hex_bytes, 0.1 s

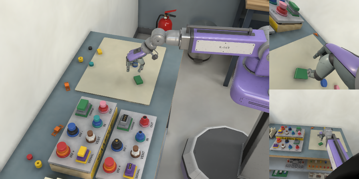R 3 995 1090, -2 100 0, -100 -2 1, 23, tips 15 19 122, 15 76 123, 6 36 87, -9 31 78, -18 32 70. Base. Camera 1086, 1 72 69, 100 -1 0

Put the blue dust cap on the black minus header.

6BC7F984880F7FD7FBC11800800800800800800800800800800800800800800800800800800
